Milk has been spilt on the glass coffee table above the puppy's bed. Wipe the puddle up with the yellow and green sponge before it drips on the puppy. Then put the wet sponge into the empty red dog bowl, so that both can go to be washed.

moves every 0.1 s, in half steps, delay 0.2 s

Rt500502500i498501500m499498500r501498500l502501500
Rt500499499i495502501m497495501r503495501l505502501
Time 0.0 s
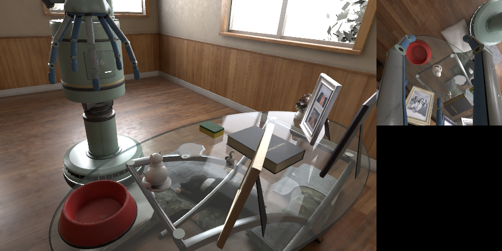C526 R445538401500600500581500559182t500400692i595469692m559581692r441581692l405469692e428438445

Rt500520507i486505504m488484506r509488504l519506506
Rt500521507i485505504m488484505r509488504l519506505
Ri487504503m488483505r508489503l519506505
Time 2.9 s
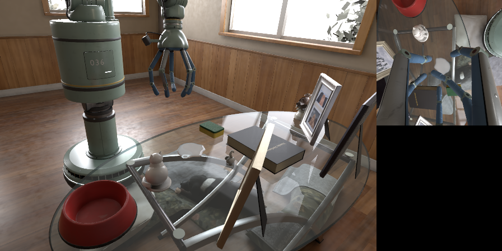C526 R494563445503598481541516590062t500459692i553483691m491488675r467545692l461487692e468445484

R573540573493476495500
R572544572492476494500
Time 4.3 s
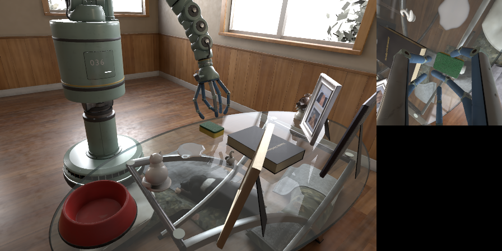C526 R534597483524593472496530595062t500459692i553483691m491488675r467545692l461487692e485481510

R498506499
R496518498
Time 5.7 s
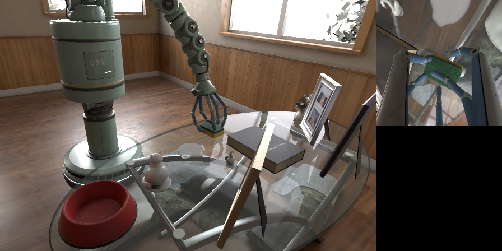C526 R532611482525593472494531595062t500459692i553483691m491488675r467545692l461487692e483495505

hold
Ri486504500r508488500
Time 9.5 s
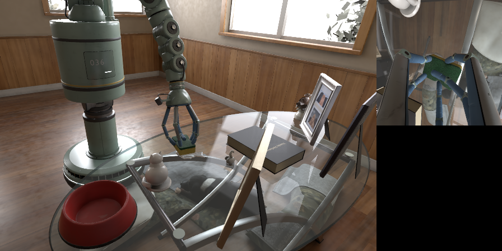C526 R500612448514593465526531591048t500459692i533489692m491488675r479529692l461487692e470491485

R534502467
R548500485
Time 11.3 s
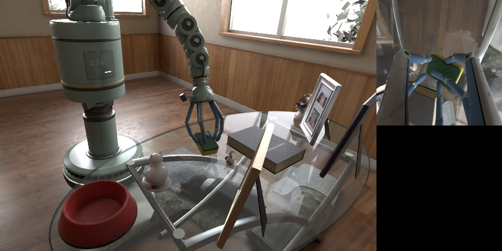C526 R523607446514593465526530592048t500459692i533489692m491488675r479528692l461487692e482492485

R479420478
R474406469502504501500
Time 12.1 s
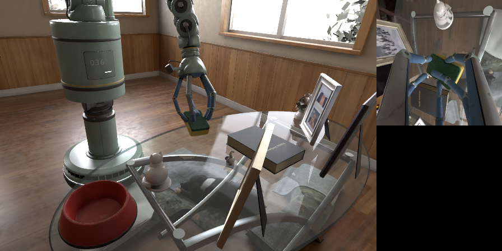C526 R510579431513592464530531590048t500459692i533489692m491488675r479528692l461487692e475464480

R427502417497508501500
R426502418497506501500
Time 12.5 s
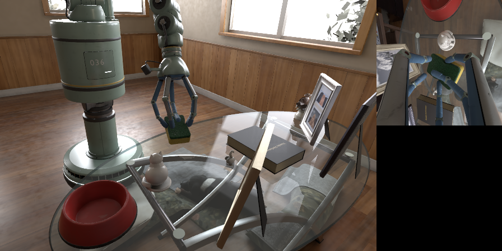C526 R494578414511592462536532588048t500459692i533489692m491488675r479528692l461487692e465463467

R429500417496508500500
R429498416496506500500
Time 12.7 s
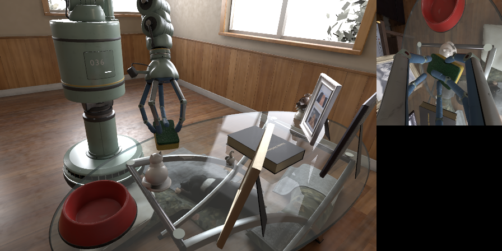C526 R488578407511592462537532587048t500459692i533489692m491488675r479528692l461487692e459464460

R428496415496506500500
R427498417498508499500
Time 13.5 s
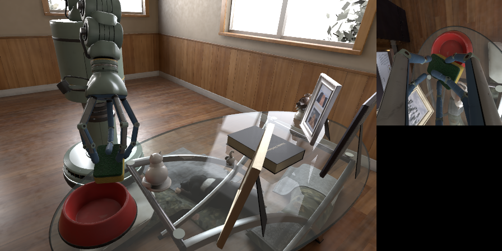C526 R455580370507590458546534582048t500459692i533489692m491488675r479528692l461487692e436473439

R487544484498502499500
R495524496
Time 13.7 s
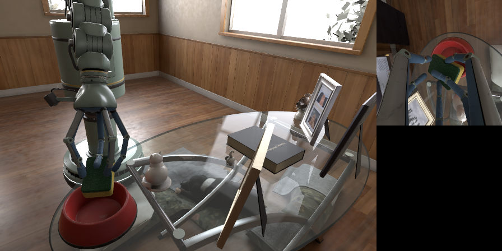C526 R452585366507590458547535581048t500459692i533489692m491488675r479528692l461487692e433481436

hold
R503498499
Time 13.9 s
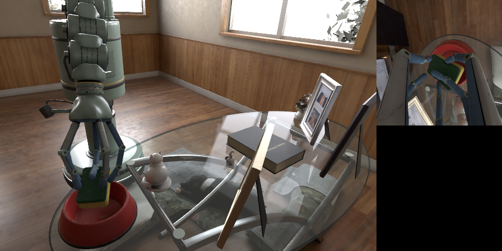C526 R449591363506590458548535581048t500459692i533489692m491488675r479528692l461487692e431487435

hold
hold
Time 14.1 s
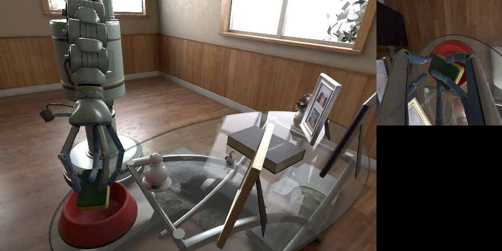C526 R449593363506590457548535581048t500459692i533489692m491488675r479528692l461487692e431488435

hold
hold
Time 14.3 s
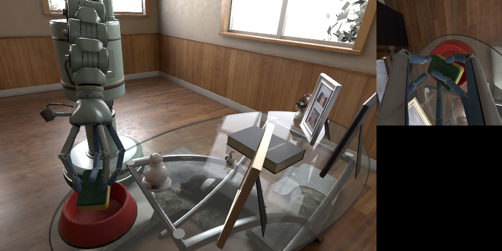C526 R449593363506590457548535581048t500459692i533489692m491488675r479528692l461487692e431488435

hold
hold
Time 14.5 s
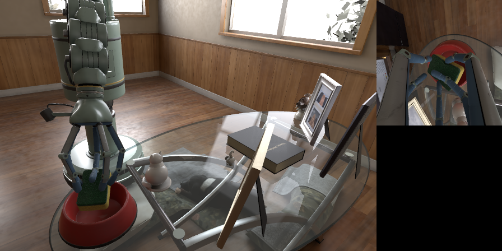C526 R449592363506590457548535581048t500459692i533489692m491488675r479528692l461487692e431488435

R500510500
R500524500
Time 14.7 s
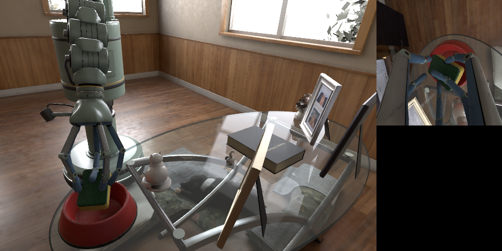C526 R449592363506590457548535580048t500459692i533489692m491488675r479528692l461487692e431488435

R501538498
R501544498
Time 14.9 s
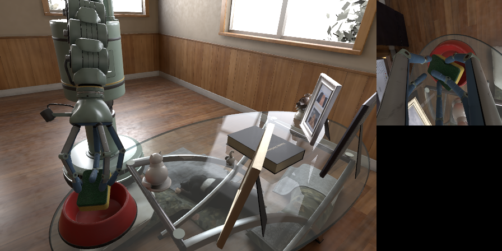C526 R449593363506590457548535581048t500459692i533489692m491488675r479528692l461487692e431489435

R498546504
R499538502
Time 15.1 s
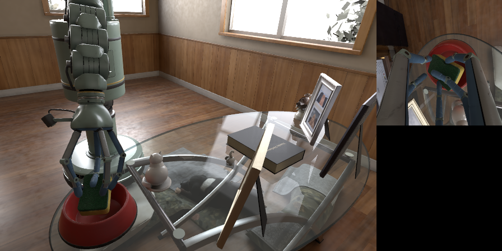C526 R449597362506590457548535580048t500459692i533489692m491488675r479528692l461487692e431492435

R500530500
R497526501
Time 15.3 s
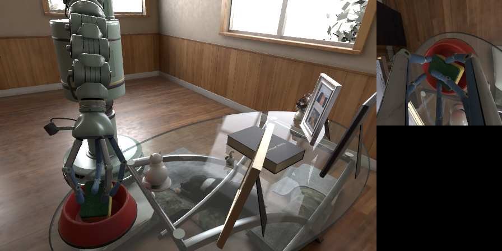C526 R449602363506590457548535581048t500459692i533489692m491488675r479528692l461487692e431498435

R497514501
hold
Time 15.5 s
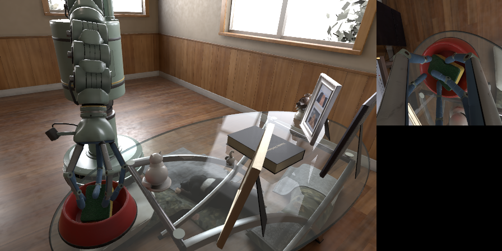C526 R449605363506590457548535581048t500459692i533489692m491488675r479528692l461487692e431501435

hold
hold
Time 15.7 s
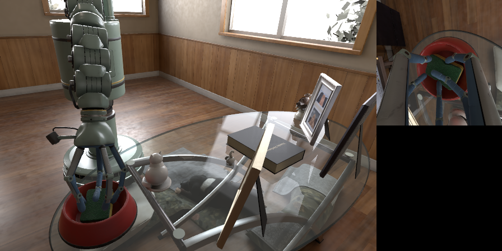C526 R449607363506590457548535581048t500459692i533489692m491488675r479528692l461487692e431503436

Ri506498499r496505499
hold
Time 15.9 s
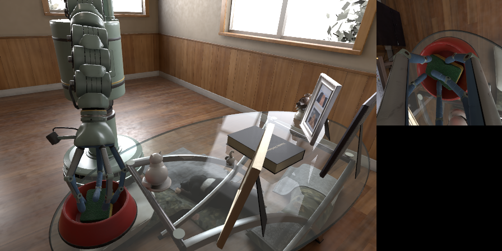C526 R449607363506590457548535580048t500459692i533489692m491488675r479528692l461487692e431503436

hold
hold
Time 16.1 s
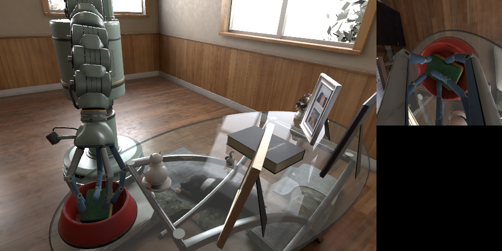C526 R449607363506590457548535580049t500459692i535489692m491488675r479529692l461487692e431503436

hold
hold
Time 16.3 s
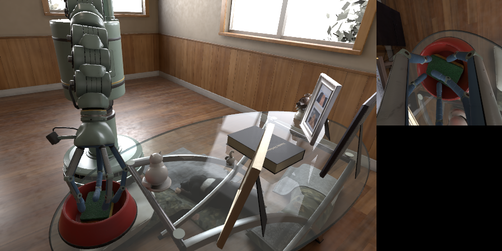C526 R449607363506590457548535580052t500459692i539487691m491488675r476533691l461487692e431503436

hold
hold
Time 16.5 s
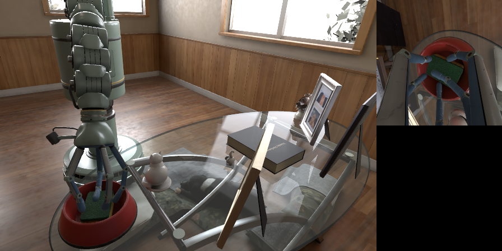C526 R449607363506590457548535580052t500459692i539487691m491488675r476533691l461487692e431503436

hold
R501472492t500498500i501500500m534546516r499501500l499500500
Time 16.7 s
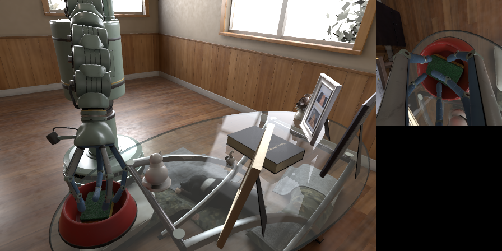C526 R449607363506590457548535580052t500459692i539487691m491488675r476533691l461487692e431503436

R503442484
R504416480t500499500
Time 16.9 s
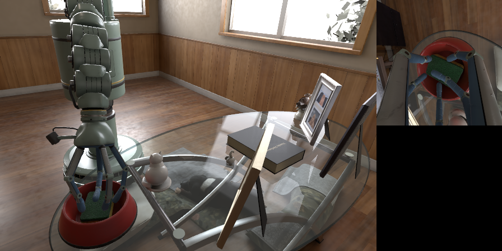C526 R449607363506590457548535580052t500459692i539487691m491488675r476533691l461487692e431503436

R502406486i501500500l499500500
R502394490
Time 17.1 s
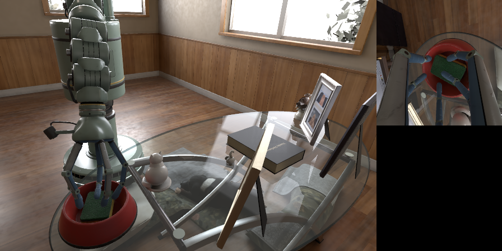C526 R449600361506590456548536580062t500457692i540487691m516521690r475534691l460487692e431498435

R501394494
R501408498
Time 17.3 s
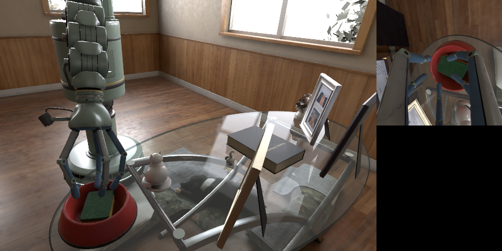C526 R449591359506590457548536580072t500457692i540487691m524534691r475534691l460487692e431489434

R500428500
R502458501
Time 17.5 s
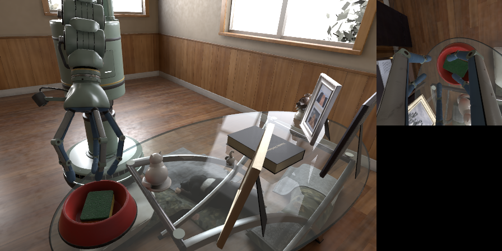C526 R450579359506590456548536580072t500457692i540487691m525534691r475534691l460487692e430479434

hold
hold
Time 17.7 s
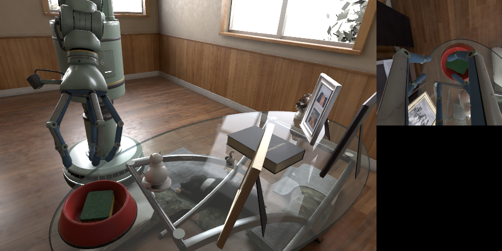C526 R449571359506590456548536580072t500457692i541487691m525534691r475534691l459487692e430472435

hold
hold
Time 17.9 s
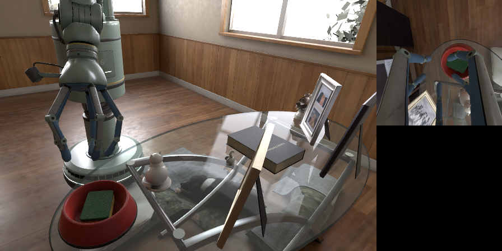C526 R450569359506590457548535580072t500457692i541487691m525534691r475534691l459487692e430471435

hold
hold
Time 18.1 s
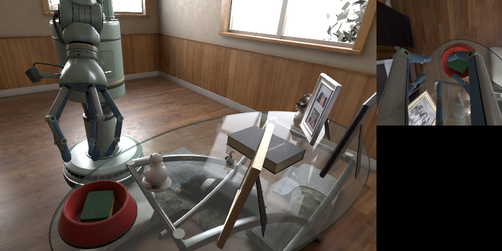C526 R450569359506590457548535581072t500457692i541487691m525534691r475534691l459487692e430471435

hold
hold
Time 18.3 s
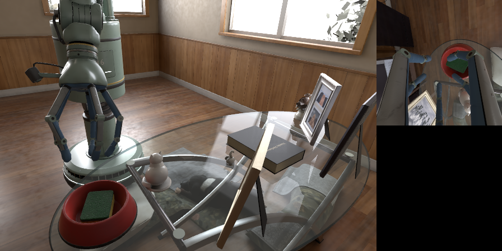C526 R450569359506590457548535581072t500457692i541487691m525534691r475534691l459487692e430471435

hold
hold
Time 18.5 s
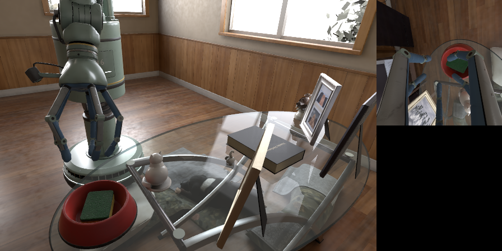C526 R450569359506590457548535581072t500457692i541487691m525534691r475534691l459487692e430471435

hold
hold
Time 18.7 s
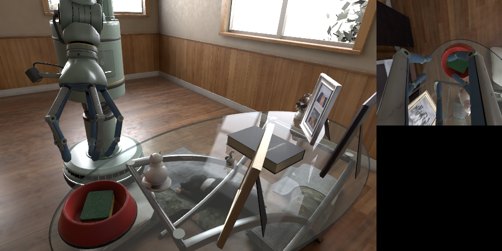C526 R450569359506590457548535580072t500457692i541487691m525534691r475534691l459487692e430471435

hold
hold
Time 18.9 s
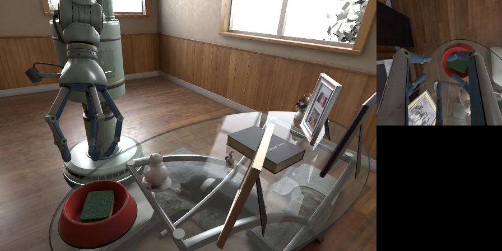C526 R450569359506590457548535580072t500457692i541487691m525534691r475534691l459487692e430471435

hold
hold
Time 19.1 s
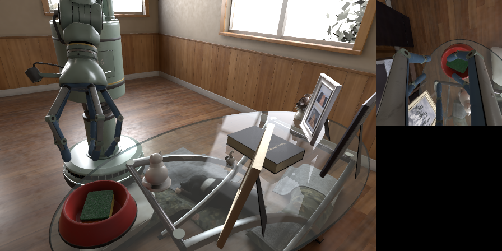C526 R450569359506590457548535580072t500457692i541487691m525534691r475534691l459487692e430471435

hold
hold
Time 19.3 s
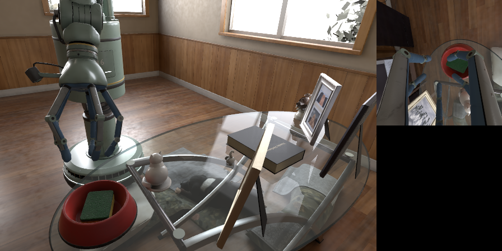C526 R450569359506590457548535580072t500457692i541487691m525534691r475534691l459487692e430471435

done
